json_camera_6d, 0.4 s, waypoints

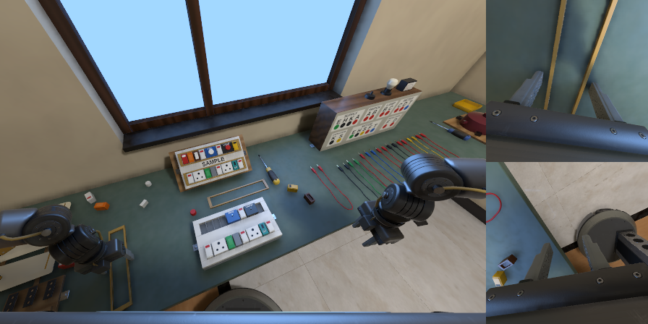R 386 234 576, 0 67 74, 11 74 -67, 50. L -434 351 614, 0 67 74, 88 -36 32, 76. Base. Head 0 48. Camera 706, 0 -67 -74
{"right": {"position": [0.386, 0.234, 0.576], "rotation": [0.994, -0.081, 0.072, 0.108, 0.739, -0.665], "gripper": 0.050}, "left": {"position": [-0.434, 0.351, 0.614], "rotation": [-0.476, -0.653, 0.589, 0.880, -0.355, 0.316], "gripper": 0.076}, "base": [0.000, 0.000, 0.000], "head": [0.001, 0.837]}

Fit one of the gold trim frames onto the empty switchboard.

{"right": {"position": [0.386, 0.234, 0.576], "rotation": [0.994, -0.079, 0.069, 0.105, 0.739, -0.666], "gripper": 0.050}, "left": {"position": [-0.434, 0.351, 0.614], "rotation": [-0.476, -0.653, 0.589, 0.880, -0.356, 0.316], "gripper": 0.053}, "base": [0.000, 0.000, 0.000], "head": [0.000, 0.837]}
